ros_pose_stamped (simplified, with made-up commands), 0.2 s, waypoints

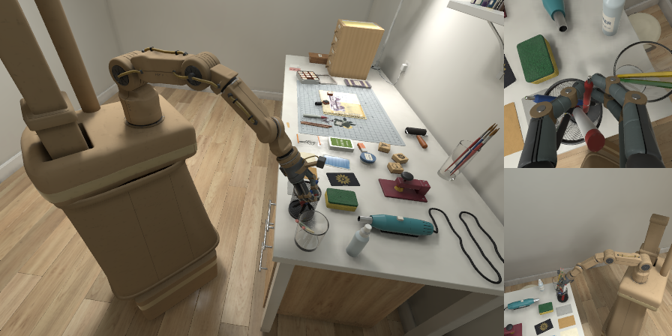R 333 -491 116, 36 -55 -75, -89 -44 -10, 5, tips 0 -10 122, 10 10 123, -10 9 123. Camera -113 -727 609, 49 56 -66, 79 -61 7
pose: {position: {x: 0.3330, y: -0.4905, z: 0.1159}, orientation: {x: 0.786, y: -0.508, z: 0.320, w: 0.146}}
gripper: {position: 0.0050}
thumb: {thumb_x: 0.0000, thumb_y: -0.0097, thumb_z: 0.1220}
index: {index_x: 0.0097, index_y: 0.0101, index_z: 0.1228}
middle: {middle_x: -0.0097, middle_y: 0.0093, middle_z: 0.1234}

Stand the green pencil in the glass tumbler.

pose: {position: {x: 0.3333, y: -0.4904, z: 0.1151}, orientation: {x: 0.786, y: -0.508, z: 0.320, w: 0.146}}
gripper: {position: 0.0000}
thumb: {thumb_x: 0.0000, thumb_y: -0.0041, thumb_z: 0.1200}
index: {index_x: 0.0097, index_y: 0.0050, index_z: 0.1212}
middle: {middle_x: -0.0097, middle_y: 0.0049, middle_z: 0.1215}
